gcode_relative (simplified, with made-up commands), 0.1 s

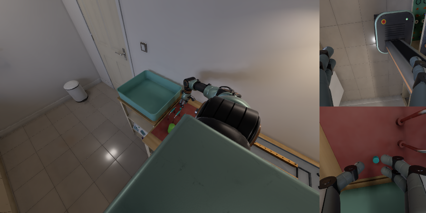R 331 -672 950, -1 1 -100, 15 99 0, 28, tips 0 -23 146, 12 22 147, -12 22 147. L 146 258 947, -5 -4 -100, -16 -99 4, 126, tips 0 75 145, 12 -74 147, -12 -74 147. Base. Head -50 51. Camera 104 -62 1681, 40 -48 -78, -77 -64 0

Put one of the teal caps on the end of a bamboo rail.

T1 G91 G1 X0.8 Y-0.1 Z-0.3 A0.0 B0.0 C0.0 S28.2
T2 G91 G1 X0.8 Y0.0 Z-0.1
M100 (base) 2.3 -0.4 0.1
